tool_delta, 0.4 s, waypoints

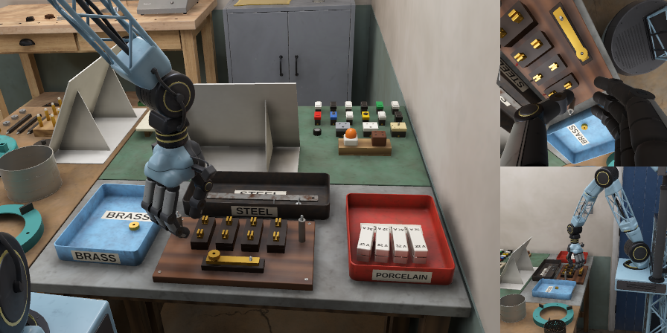R -173 585 823, -1 100 1, -68 0 -73, 34, tips 0 -30 176, 30 26 178, 0 28 178, -30 27 178. Camera 686, -3 50 87, 100 6 0

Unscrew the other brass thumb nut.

R517498501500501533499t500500500i500500500m500500500r500500500
